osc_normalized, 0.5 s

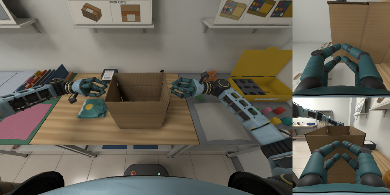R 467 -137 250, 0 100 0, 100 0 0, 2, tips 18 -9 131, 19 9 131, -19 10 131, -19 -10 131. L 464 212 250, 0 -100 0, 0 0 -100, 0, tips 19 8 131, 19 -8 130, -19 -8 131, -19 9 130. Base. Head 0 52. Camera 129 1 599, 62 0 -78, 0 -100 0

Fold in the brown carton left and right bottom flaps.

[0.005, 0.002, 0.141, 0.000, 0.000, 0.000, 0.96, 0.000, 0.000, 0.000, 0.000, 0.000, 0.000, 0.000, 0.000, 0.000, 0.000, 0.000, 0.000, 0.001, -0.005, 0.144, 0.000, 0.000, 0.000, 0.96, 0.000, 0.000, 0.000, 0.000, 0.000, 0.000, 0.000, 0.000, 0.000, 0.000, 0.000, 0.000, 0.000, 0.000, 0.000, 0.000, 0.000]
